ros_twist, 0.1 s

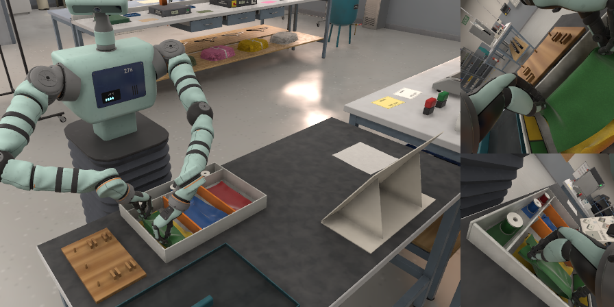R 357 -114 47, 0 0 -100, 2 100 0, 0, tips 12 42 104, 19 38 104, 4 45 107. L 498 -118 46, 0 0 -100, 2 100 0, 0, tips 13 -35 104, 17 -44 104, 3 -40 105. Base. Camera 1309 -544 856, -66 56 -50, 65 76 0

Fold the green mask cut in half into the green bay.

right_twist: {linear: {x: 0.000, y: 0.000, z: 0.000}, angular: {x: 0.00, y: 0.00, z: 0.00}}
right_gripper: {position: 0.000}
right_thumb: {thumb_x: -0.010, thumb_y: -0.130, thumb_z: 0.040}
right_index: {index_x: 0.013, index_y: 0.085, index_z: 0.030}
right_middle: {middle_x: -0.004, middle_y: 0.080, middle_z: 0.020}
left_twist: {linear: {x: 0.000, y: 0.000, z: 0.000}, angular: {x: 0.00, y: 0.00, z: 0.00}}
left_gripper: {position: 0.000}
left_thumb: {thumb_x: -0.008, thumb_y: 0.095, thumb_z: 0.034}
left_index: {index_x: 0.006, index_y: -0.071, index_z: 0.023}
left_middle: {middle_x: -0.004, middle_y: -0.074, middle_z: 0.015}
cmd_vel: {linear: {x: 0.000, y: 0.000}, angular: {z: 0.00}}
